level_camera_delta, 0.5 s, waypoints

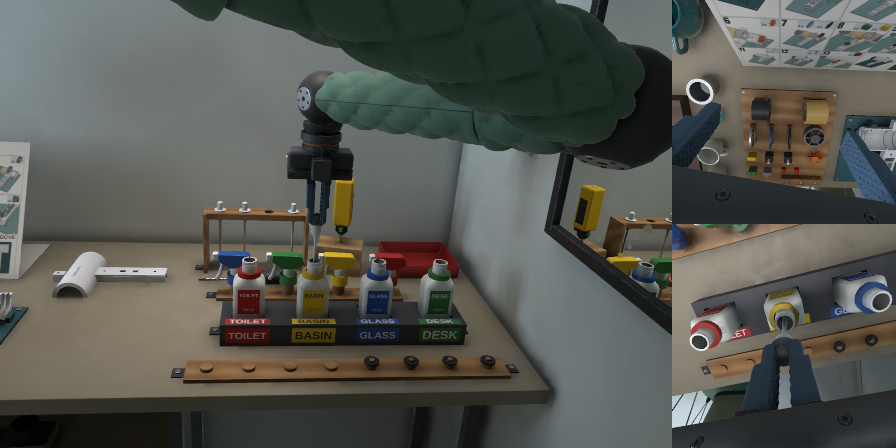R -12 345 953, 0 100 0, 99 0 11, 10. L -959 276 1050, 0 100 0, 100 0 -8, 110. Base. Camera 1383, 2 35 94, 100 -7 0

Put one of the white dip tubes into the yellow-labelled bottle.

R501564499500500500490 L500500500500500500500
